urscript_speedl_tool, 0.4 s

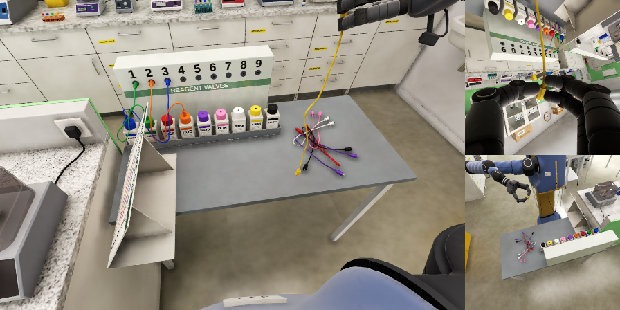R 223 170 508, -75 45 48, -63 -29 -72, 5, tips 0 -15 158, 15 12 160, -15 13 160. Base. Camera 1508, 0 77 64, 100 1 0

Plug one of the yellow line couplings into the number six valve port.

speedl(in_tool([-0.034, 0.097, 0.108, -0.32, -0.34, -0.12]), a=5)
rq_move(255)
set_thumb([0.000, 0.000, 0.000])
set_index([0.000, 0.000, 0.000])
set_middle([0.000, 0.000, 0.000])
set_base([0.000, 0.000, 0.000])
